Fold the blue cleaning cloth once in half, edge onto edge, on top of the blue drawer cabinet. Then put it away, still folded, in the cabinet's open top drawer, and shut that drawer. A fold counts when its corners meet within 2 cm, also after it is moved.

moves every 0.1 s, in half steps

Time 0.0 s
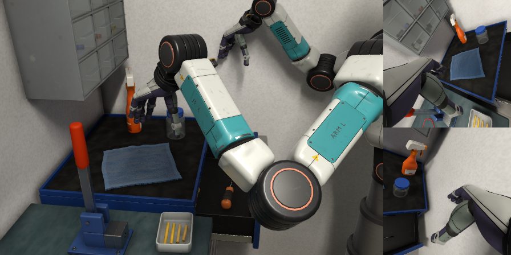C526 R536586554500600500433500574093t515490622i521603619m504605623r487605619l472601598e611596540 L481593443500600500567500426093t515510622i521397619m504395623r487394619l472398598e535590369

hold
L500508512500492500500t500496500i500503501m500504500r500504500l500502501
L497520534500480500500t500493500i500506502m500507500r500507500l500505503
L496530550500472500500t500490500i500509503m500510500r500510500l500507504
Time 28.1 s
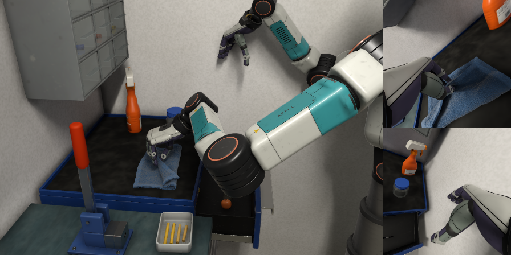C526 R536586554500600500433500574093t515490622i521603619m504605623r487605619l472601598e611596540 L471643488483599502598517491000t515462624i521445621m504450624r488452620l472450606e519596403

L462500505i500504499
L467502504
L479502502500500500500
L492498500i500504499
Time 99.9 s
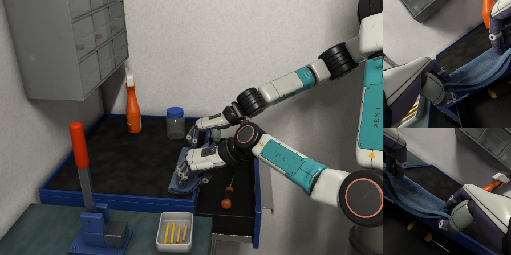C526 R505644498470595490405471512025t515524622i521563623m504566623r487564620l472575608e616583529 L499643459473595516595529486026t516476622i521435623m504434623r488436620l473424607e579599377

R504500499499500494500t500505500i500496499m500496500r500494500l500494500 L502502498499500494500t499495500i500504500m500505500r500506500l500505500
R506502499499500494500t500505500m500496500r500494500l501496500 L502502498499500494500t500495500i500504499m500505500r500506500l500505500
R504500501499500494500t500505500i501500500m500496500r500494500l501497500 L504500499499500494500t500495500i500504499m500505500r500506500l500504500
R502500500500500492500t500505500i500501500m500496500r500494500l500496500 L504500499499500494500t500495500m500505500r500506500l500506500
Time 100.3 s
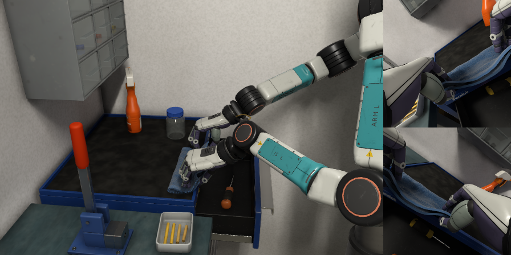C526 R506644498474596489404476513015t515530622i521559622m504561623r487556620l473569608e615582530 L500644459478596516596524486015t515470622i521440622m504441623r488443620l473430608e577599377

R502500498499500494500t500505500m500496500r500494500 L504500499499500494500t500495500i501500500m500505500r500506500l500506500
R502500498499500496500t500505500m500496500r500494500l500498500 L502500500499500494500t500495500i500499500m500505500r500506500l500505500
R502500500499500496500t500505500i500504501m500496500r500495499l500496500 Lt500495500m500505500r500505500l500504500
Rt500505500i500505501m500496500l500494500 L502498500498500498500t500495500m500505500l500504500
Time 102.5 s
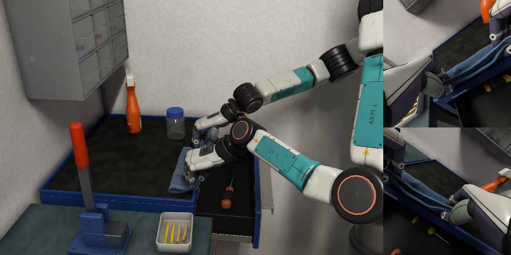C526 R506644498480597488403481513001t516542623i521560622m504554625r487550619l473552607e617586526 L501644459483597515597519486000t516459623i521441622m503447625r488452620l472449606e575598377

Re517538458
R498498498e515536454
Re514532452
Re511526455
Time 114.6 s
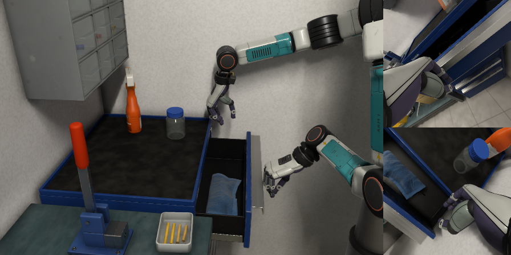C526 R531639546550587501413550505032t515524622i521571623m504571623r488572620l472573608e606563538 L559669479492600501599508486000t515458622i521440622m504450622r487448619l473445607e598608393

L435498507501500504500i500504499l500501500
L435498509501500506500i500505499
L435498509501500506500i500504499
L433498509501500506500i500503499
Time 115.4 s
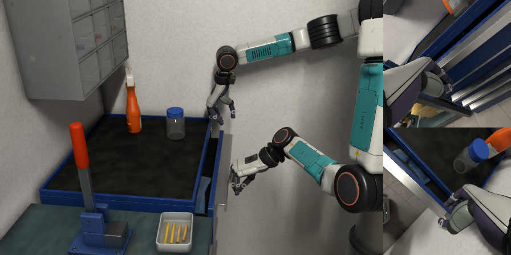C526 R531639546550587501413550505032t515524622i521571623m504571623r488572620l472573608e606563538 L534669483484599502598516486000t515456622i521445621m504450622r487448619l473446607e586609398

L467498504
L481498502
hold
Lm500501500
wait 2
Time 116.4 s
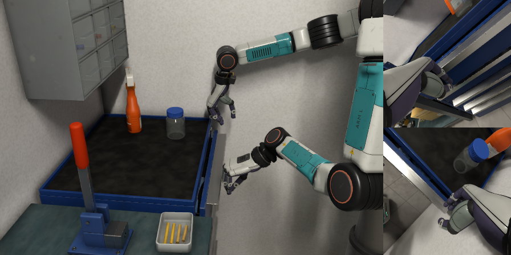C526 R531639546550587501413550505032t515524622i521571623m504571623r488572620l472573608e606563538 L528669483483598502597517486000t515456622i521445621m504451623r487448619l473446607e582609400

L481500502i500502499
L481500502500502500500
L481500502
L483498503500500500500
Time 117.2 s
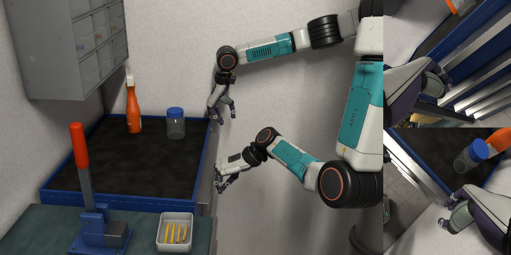C526 R531639546550587501413550505032t515524622i521571623m504571623r488572620l472573608e606563538 L522669484482598503597518486000t515456622i522445621m504451623r487448619l473446607e578609401

hold
L520496494t500498499i499499500m500496500r500497500l499498500
L546492487t500511501i500490502m500486502r500492501l499491501
L563488482t499525501i500481502m500474501r500476501l499477500
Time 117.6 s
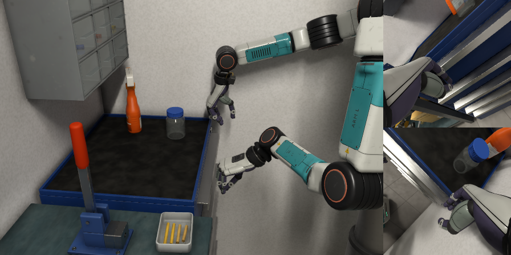C526 R531639546550587501413550505032t515524622i521571623m504571623r488572620l472573608e606563538 L526668483482598503597518486000t515457622i521442621m504446623r487445620l472443607e581609399

L565480480498502498500t500528500i500478501m500477500r500474500
L560466475499504494500m500487498l500485499e520490459
L553452470498506489500t500509499i500492500m500492499l501491499
L548442465496508489500
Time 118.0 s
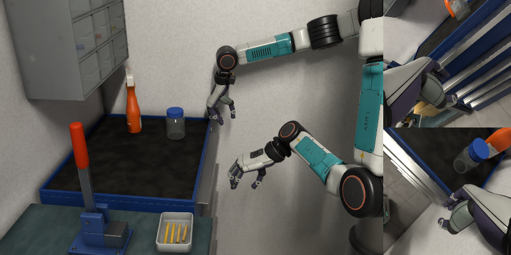C526 R531639546550587501413550505032t515524622i521571623m504571623r488572620l472573608e606563538 L540661478487599502598514483047t515484622i521421623m504423623r487420620l471421607e587607391

R500498500 L544440466498510487500
L534450472498508489500
L524464480497506493500
L512480490
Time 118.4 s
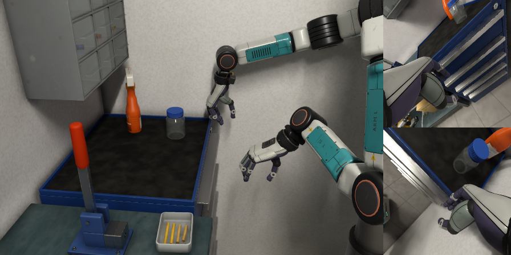C526 R531639546550587501413550505032t515524622i521571623m504571623r488572620l472573608e606563538 L548650472494600501597506477050t515485622i521419623m504420623r487419620l472418606e588604383

hold
hold
hold
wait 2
L502500502
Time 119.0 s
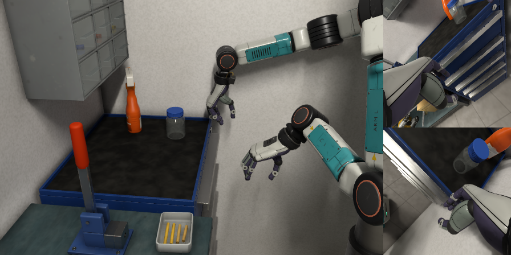C526 R531639546550587501413550505032t515524622i521571623m504571623r488572620l472573608e606563538 L548649471494600501597506477050t515485622i521419623m504420623r487419620l472418606e588603383

hold
hold
hold
hold
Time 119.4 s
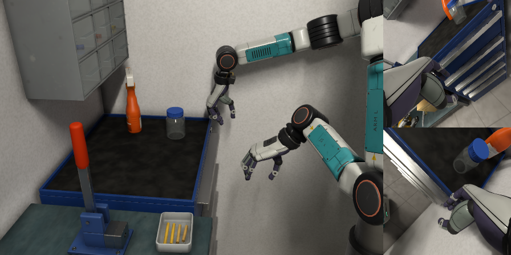C526 R531639546550587501413550505032t515524622i521571623m504571623r488572620l472573608e606563538 L548649472494600501597506477050t515485622i521419623m504420623r487419620l472418606e588604383

hold
hold
hold
hold
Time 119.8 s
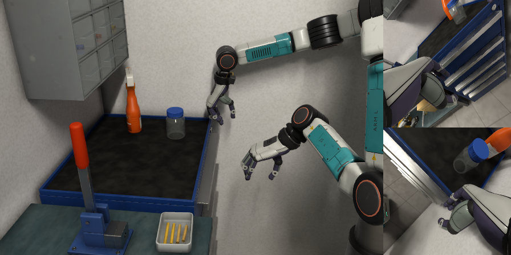C526 R531639546550587501413550505032t515524622i521571623m504571623r488572620l472573608e606563538 L548649472494600501597506477050t515485622i521419623m504420623r487419620l472418606e588604383

done
